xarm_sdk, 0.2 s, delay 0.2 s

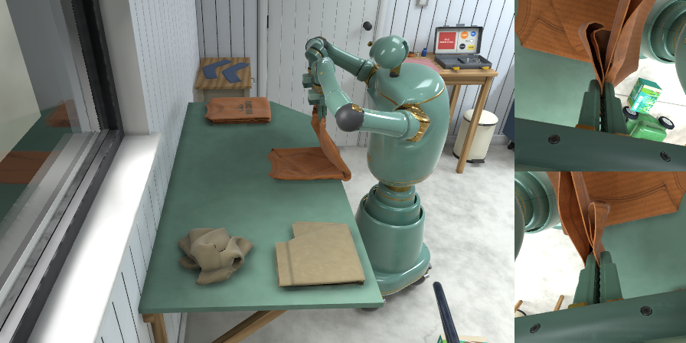R 408 -86 267, -7 0 -100, 100 2 -7, 3. L 407 90 269, -6 -1 -100, -100 -1 7, 4. Base. Camera 713 1640 1039, -2 -83 -55, -100 3 0
right.set_servo_cartesian([408.2, -85.9, 266.6, -176.2, 0.0, 91.0])
right.set_gripper_position(25)
left.set_servo_cartesian([407.2, 90.5, 268.6, 176.3, -0.4, -89.5])
left.set_gripper_position(30)
base.move(0.0, 0.0, 0.0)

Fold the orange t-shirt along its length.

right.set_servo_cartesian([407.7, -85.8, 267.0, -176.2, 0.0, 91.0])
right.set_gripper_position(0)
left.set_servo_cartesian([406.3, 90.8, 268.8, 176.2, -0.4, -89.5])
left.set_gripper_position(0)
base.move(15.8, 1.0, 0.0)
